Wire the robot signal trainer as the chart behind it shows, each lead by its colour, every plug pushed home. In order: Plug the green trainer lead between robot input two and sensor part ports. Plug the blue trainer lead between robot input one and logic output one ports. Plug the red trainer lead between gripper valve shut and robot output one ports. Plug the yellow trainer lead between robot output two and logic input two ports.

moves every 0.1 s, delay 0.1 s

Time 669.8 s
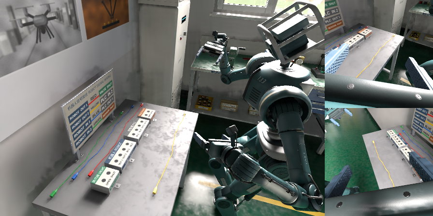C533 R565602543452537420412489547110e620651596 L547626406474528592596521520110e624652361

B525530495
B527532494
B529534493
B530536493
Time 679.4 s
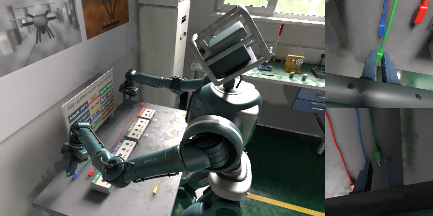C533 R445688557482598509404480522026e528639534 L406689407475590466590509456012e470638370

R501493494517492494500
R501495494517491494500
R501495494516492494500
R501496495513493495500e498495501
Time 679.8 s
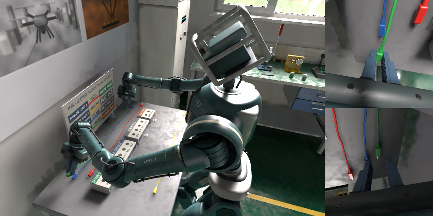C533 R446685554488594533401486504026e527639533 L406689407474590466590509456012e470638370

R500497496510495496500e498494501
R501499499506497498500
L500500500
R500500500
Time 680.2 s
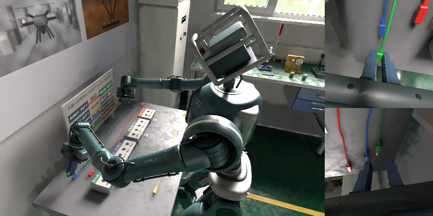C533 R446684553489590542401489498026e527638534 L405689407474590466590509456012e470638370

hold
R500500499500500500500
R500500500
R500503501500500500505
R499510503
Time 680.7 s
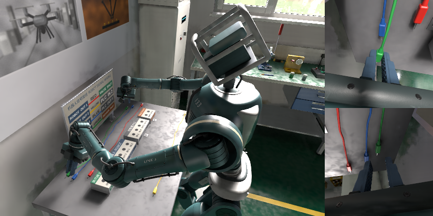C533 R446685553489590542401489498026e527638534 L406689407474590466590509456012e470638370

R498520505
R497529508501500501500
R497531510e498502496
R498525509
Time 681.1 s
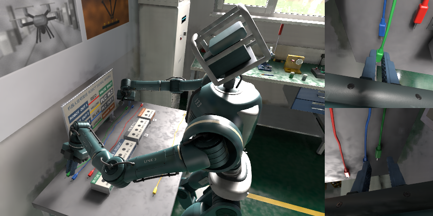C533 R445692555489590542401489498031e526640532 L405689407474590466590509456012e470638370

R498516508500500501500
R499512505
R500508504
R500504502
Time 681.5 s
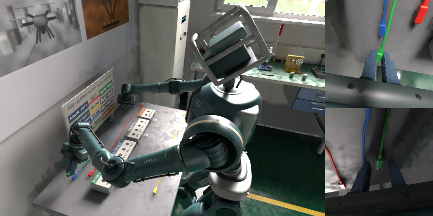C533 R444701558488590542401488498031e525640530 L405689407474590466590509456012e470638370

hold
hold
R500500500500500500469
hold
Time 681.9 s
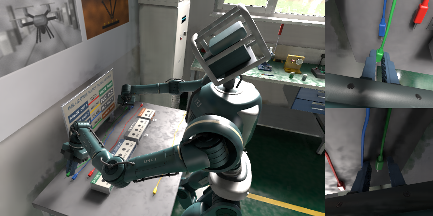C533 R444701558488590542401488498028e525640530 L405689407474590466590509456012e470638370

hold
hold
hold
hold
